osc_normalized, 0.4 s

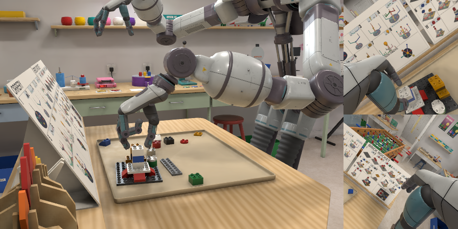R 650 -300 428, 0 0 -100, 100 0 0, 119, tips 21 -14 152, 30 130 154, 6 130 155. L 774 300 111, 1 0 -100, -98 22 -1, 22, tips 21 -28 153, 23 -88 155, 9 -54 85. Camera 1064 1140 390, -42 -88 -22, -90 43 -1

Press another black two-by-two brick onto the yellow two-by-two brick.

[0.000, 0.000, 0.000, 0.000, 0.000, 0.000, -1.00, 0.000, 0.000, 0.000, 0.000, 0.000, 0.000, 0.000, 0.000, 0.000, -0.187, -0.222, 0.096, -0.003, 0.001, 0.040, 0.61, 0.000, 0.000, 0.000, 0.000, 0.000, 0.000, 0.000, -0.002, 0.023]
